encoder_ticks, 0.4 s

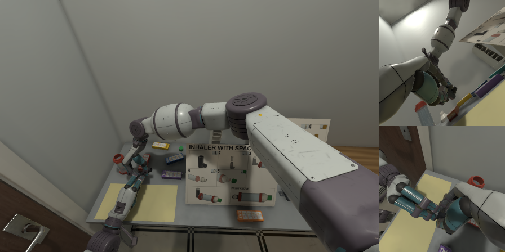R joints 92 2 -109 74 110 -60 -15, 543 215 83, -37 -36 -86, 2 92 -39, 20, tips 21 34 154, 33 75 154, 9 75 154. L joints -15 30 -11 114 33 25 -23, 508 217 92, 92 -15 -35, -31 24 -92, 13, tips 22 -39 153, 34 -73 154, 9 -72 155. Torso joints 550. Base. Camera 137 -6 737, 76 -3 -65, -5 -100 0
3095,2076,807,2887,3295,1363,1883,20,21,34,154,33,75,154,9,75,154,1876,2388,1920,3347,2424,2338,1790,13,22,-39,153,34,-73,154,9,-72,155,550,0,0,2048

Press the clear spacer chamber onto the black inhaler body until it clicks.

3093,2074,807,2885,3293,1363,1884,6,26,75,138,30,56,146,8,57,145,1875,2389,1919,3345,2422,2341,1791,15,23,-38,153,34,-74,154,9,-73,155,550,0,0,2048
